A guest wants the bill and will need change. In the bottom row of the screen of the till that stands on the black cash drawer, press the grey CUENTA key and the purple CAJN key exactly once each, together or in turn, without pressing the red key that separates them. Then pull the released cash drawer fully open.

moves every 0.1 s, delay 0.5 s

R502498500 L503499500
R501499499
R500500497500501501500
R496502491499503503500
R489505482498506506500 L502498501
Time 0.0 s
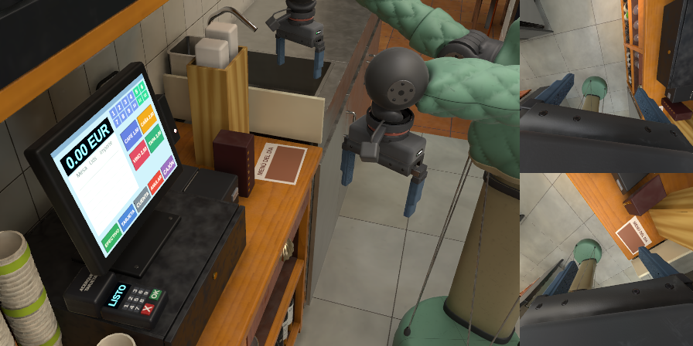C537 R520651567500600500426500567110e548611691 L545639425500600500426500567110e672605431

R482509471498510509500
R476512463497512511500
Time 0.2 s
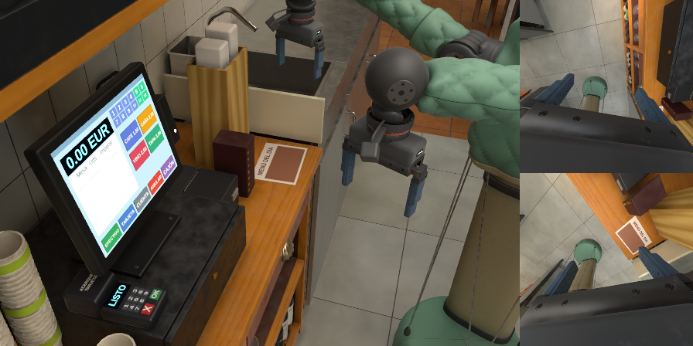C537 R520651567500600500426500567110e548611691 L545639424500600500426500567110e672605431

R473513458497513513500 L503499499
R471514456496514514500
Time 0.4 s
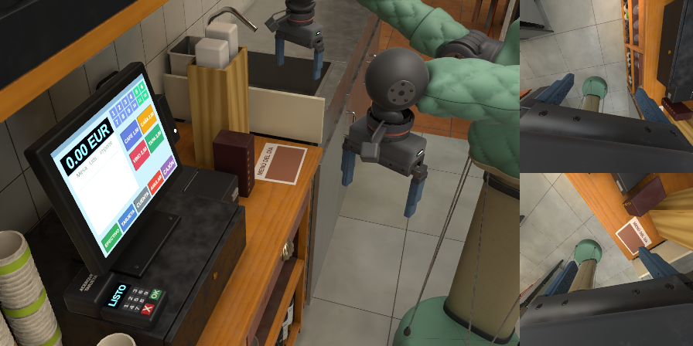C537 R519652566499600500426500568110e548610690 L545639424500600500426500567110e672605431

R471514456496514514500
R471514457496514513500
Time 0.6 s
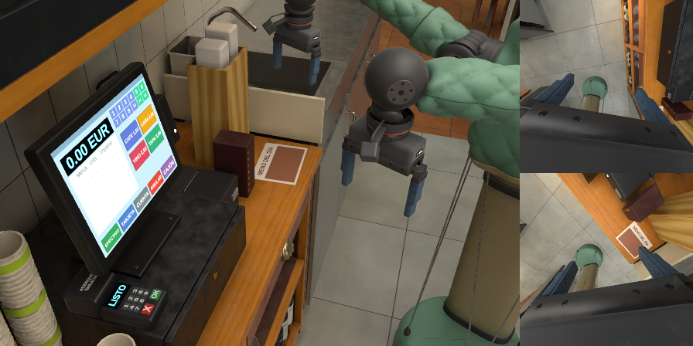C537 R516653562495600498430497571110e548607688 L545639425500600500426500567110e672605431

R471513458496514513500
R470513457496515514500
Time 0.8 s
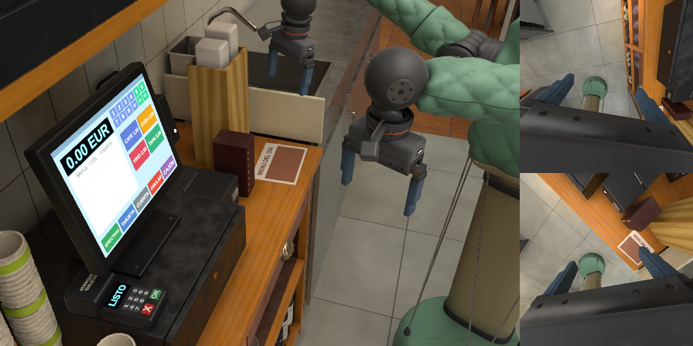C537 R510656554487599497437493578110e547600681 L545639425500600500426500567110e672605431

R471513457496515514500e487488432
R472513457496514514500e477509438
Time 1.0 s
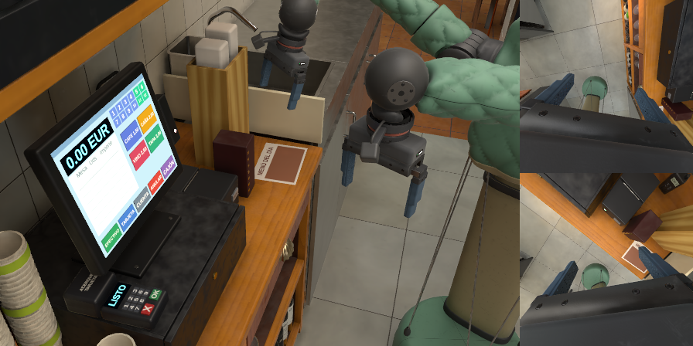C537 R504660544477597497446490584110e547592672 L545639424500600500426500567110e672605431

R471514458496513514500e468528445
R470514458496514514500e467535443
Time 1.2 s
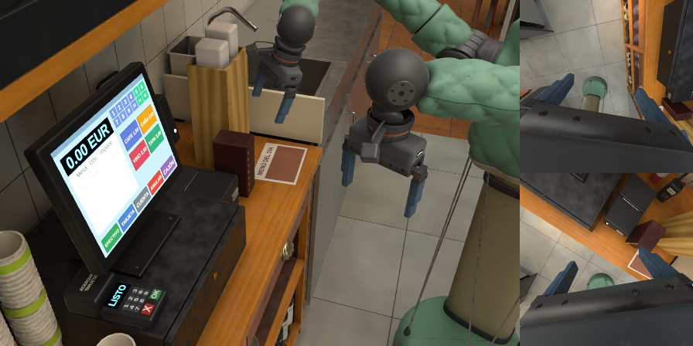C537 R498663535468595498456487589110e546586661 L545639424500600500426500567110e672605431

R469514459496515514500e470535441
R469514461496515514500e477529437
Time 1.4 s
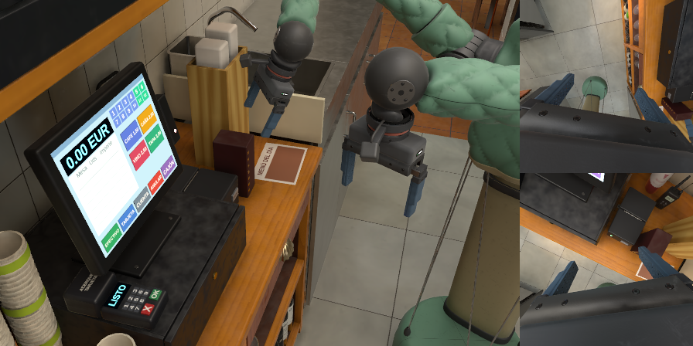C537 R491666526459591500467486593110e545581649 L545639425500600500426500567110e672605431

R468514465496514514500e486521435
R467514470496514514500e487527439
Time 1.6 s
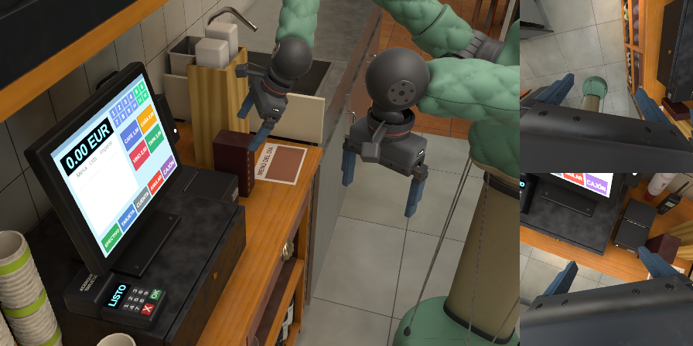C537 R485669517451587502478486596110e542581638 L545639424500600500426500567110e672605431

R463515477496514514500e485534445
R458518486497514514500e487535449
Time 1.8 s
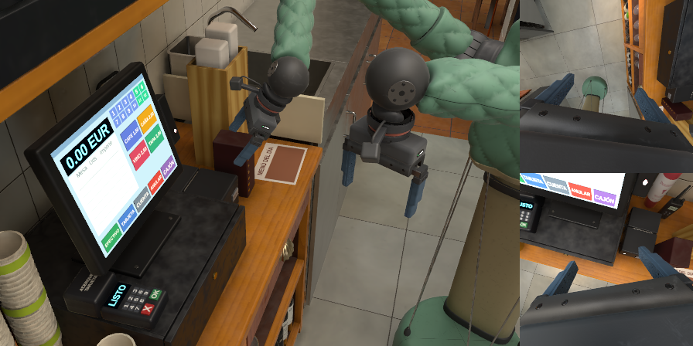C537 R479672508443582505489486598110e536587628 L545639424500600500425500567110e672605431

R459516495497512512500e492527455
R464515502497510510500e494525464
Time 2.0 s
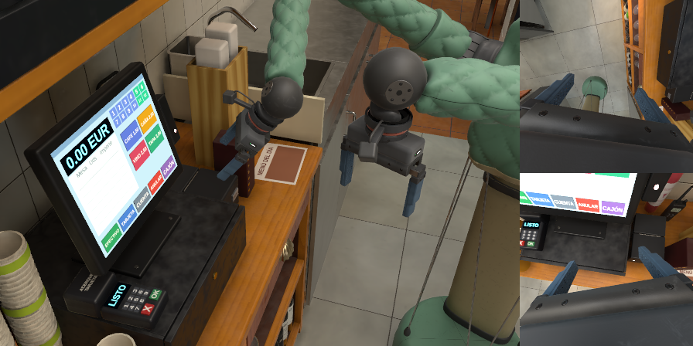C537 R472676500437577509501489599110e532592618 L545639425500600500426500567110e672605431

R475508505498507507500e495520474
R488503505499503504500
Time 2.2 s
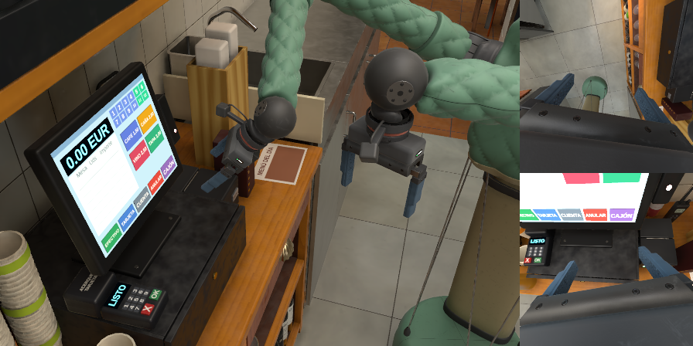C537 R464680494431571514512492599110e530596607 L545639424500600500426500567110e672605431

R497499503500501502500
R501497502 L504498500
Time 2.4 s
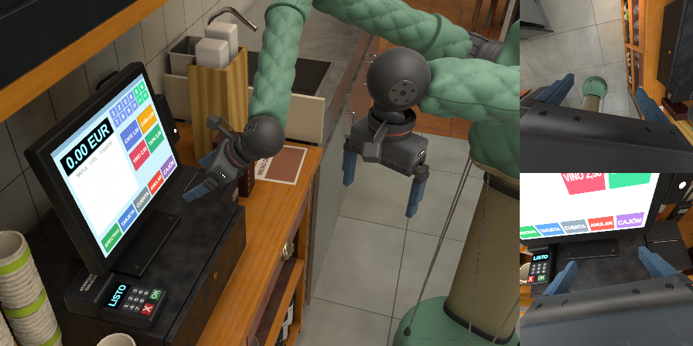C537 R456684491426565520522495597110e528601599 L546639424500600500425500567110e672605431

hold
hold
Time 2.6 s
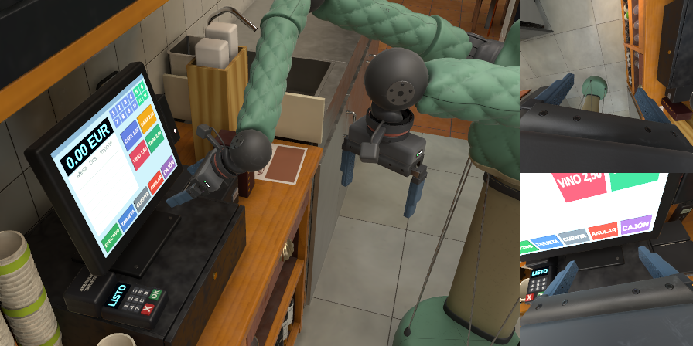C537 R448687491424561523529499596110e527605594 L545639424500600500426500567110e672605431

hold
hold
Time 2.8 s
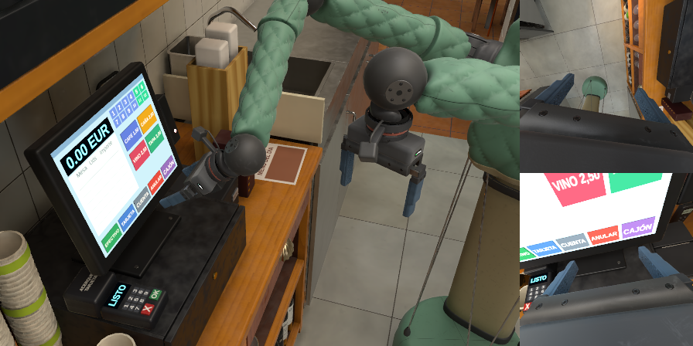C537 R446688492423559524530500595110e526606593 L545639425500600500426500567110e672604431

hold
R503496502
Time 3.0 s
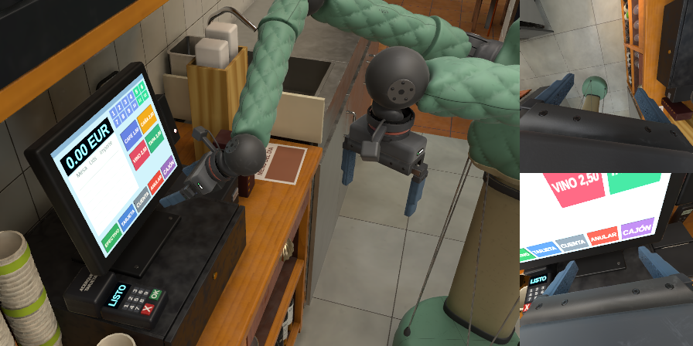C537 R446688492423559525530500595110e527606592 L545639425500600500426500567110e673604431

hold
hold
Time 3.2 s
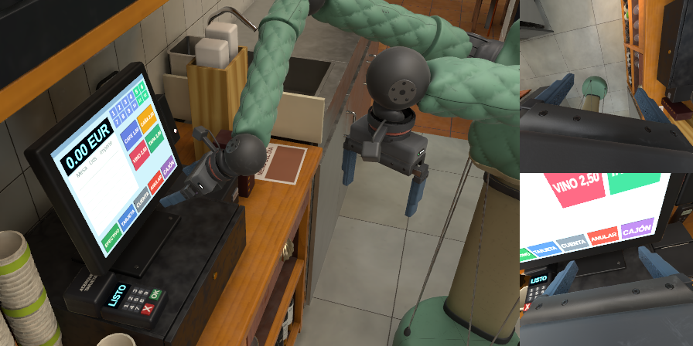C537 R446688492423559525530500595110e526606592 L545639424500600500426500567110e672605431

hold
R502498500
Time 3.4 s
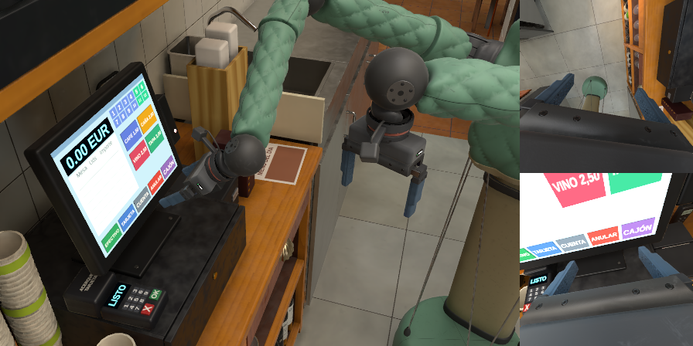C537 R446688492423559525530500595110e526606592 L545639424500600500426500567110e672605431

hold
R499498502
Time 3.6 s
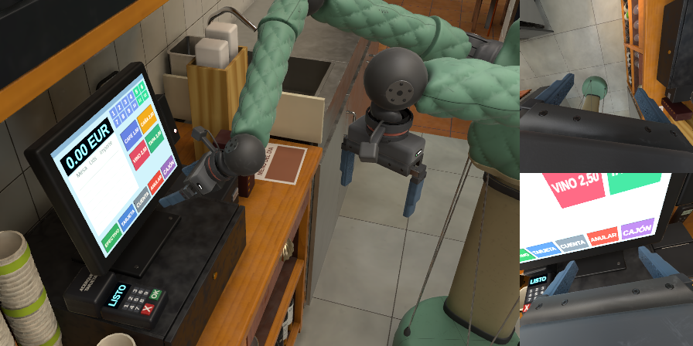C537 R446688493423559525530500595110e526606593 L545639425500600500426500567110e672605431

R497499503
R492499505
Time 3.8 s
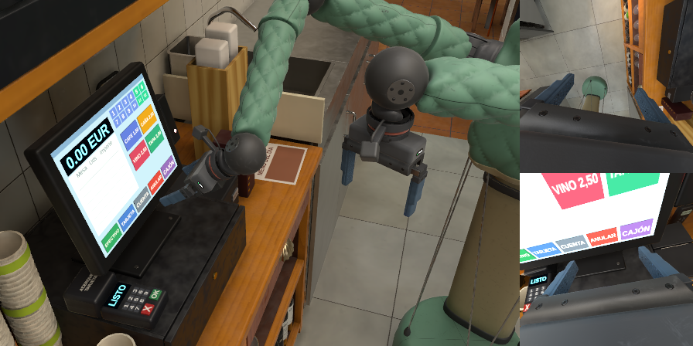C537 R446687493423559525530500595110e527606593 L545639425500600500426500567110e672605431

R488500506
R487500506
R489500505
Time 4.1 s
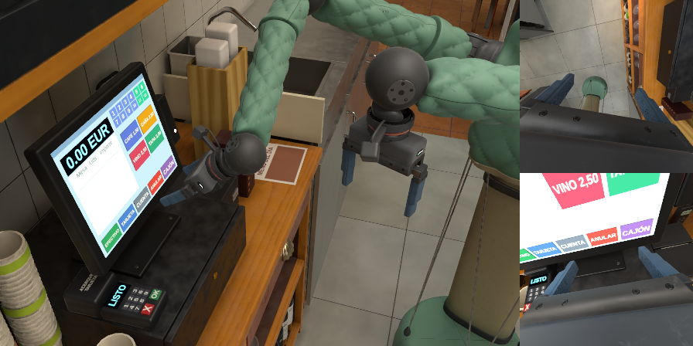C537 R446687493423559525530500595110e527606593 L545639425500600500426500567110e672605431

R493499503
R496499502
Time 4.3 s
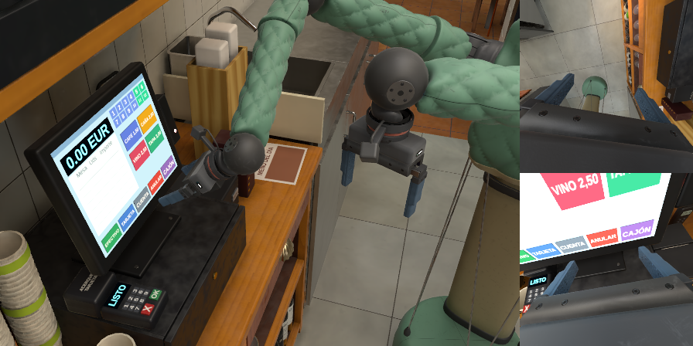C537 R445688493423559525530500595110e526606593 L545639425500600500426500567110e672605431

R498499502
R498499502
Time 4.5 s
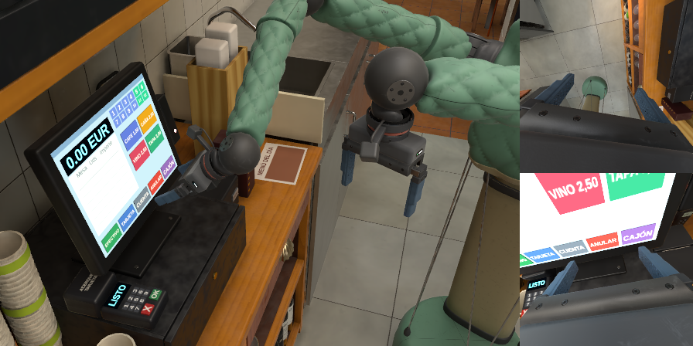C537 R442688494423559525530500595110e526607593 L545639425500600500426500567110e672605431

R497499502
R497499502
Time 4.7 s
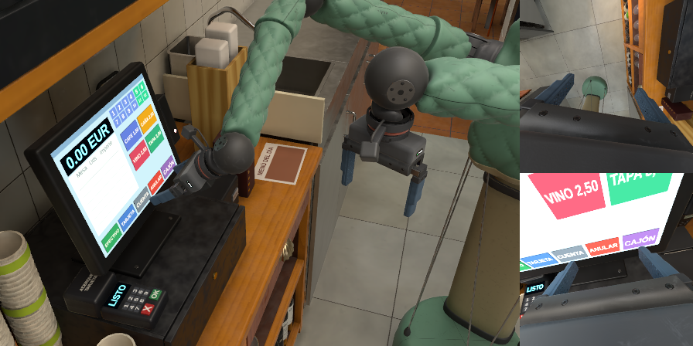C537 R439689495423559525530500595110e526608593 L545639425500600500426500567110e672605431

R497499502e496515487
R496499502
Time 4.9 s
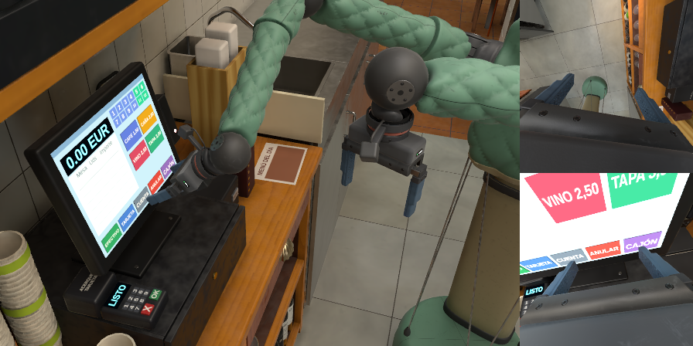C537 R438689496423559525530500595110e526608593 L545639425500600500426500567110e672605431

hold
hold
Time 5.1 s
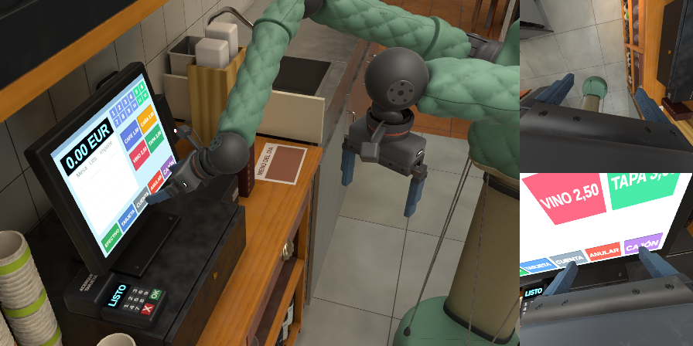C537 R437689496423559525530500595110e525608593 L545639425500600500426500567110e672605431

R497499502500500501500
L501499500
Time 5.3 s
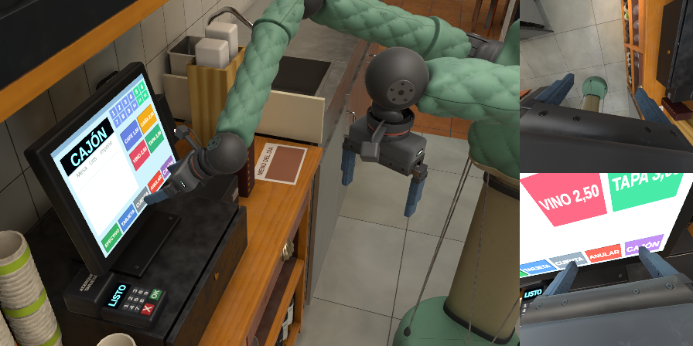C537 R436689496423559525530500595110e525609593 L545639425500600500426500567110e672605431

hold
hold
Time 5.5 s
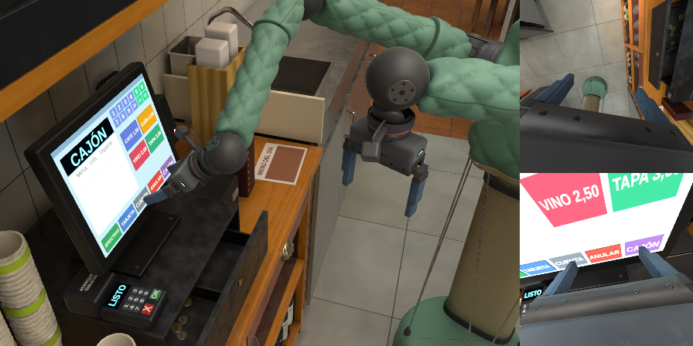C537 R436689496423559525531500595110e525610594 L546639425500600500426500567110e672605431

R503498500
R510497498499500500500
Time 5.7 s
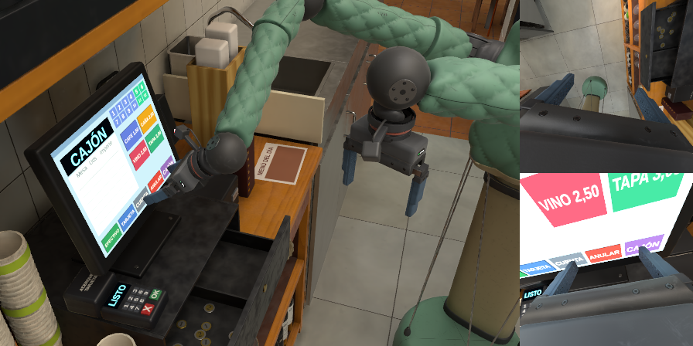C537 R436689496423559525531500595110e525610593 L546639425500600500426500567110e672605431

R526501494498500496500
R540505490497500491500e498507492
